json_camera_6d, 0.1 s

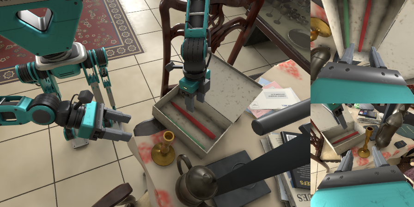R -83 68 538, 88 26 40, 13 66 -74, 58. L 140 -1 657, 16 69 71, 71 -58 41, 47. Camera 662, 6 -53 -85
{"right": {"position": [-0.083, 0.068, 0.538], "rotation": [0.456, -0.700, -0.550, 0.133, 0.665, -0.735], "gripper": 0.058}, "left": {"position": [0.140, -0.001, 0.657], "rotation": [-0.690, -0.432, 0.581, 0.706, -0.581, 0.405], "gripper": 0.047}}

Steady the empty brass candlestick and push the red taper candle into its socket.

{"right": {"position": [-0.063, 0.091, 0.552], "rotation": [0.337, -0.577, -0.744, -0.002, 0.790, -0.613], "gripper": 0.058}, "left": {"position": [0.140, -0.001, 0.656], "rotation": [-0.691, -0.431, 0.581, 0.705, -0.581, 0.407], "gripper": 0.047}}
